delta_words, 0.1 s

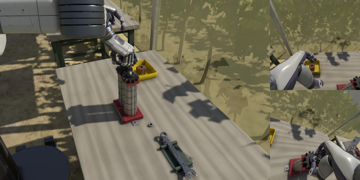R -37 459 756, 0 100 0, 98 0 -21, 13, tips 17 27 107, 18 67 108, 7 42 71, -10 41 62, -22 40 55. L -87 384 962, 36 82 -45, -78 0 -62, 69, tips 15 -5 124, 24 -89 126, 6 -89 125, -10 -40 66, -21 -39 59. Base. Camera 677, 1 61 79, 100 -1 0

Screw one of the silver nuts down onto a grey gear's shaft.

R right 1 ccw 30 close 1t500500500i500501500m500501502r500500502l501499504 L down 1 tipaway 0 close 1t500500500i500500500m500499500r500500500l500500499 B500500500
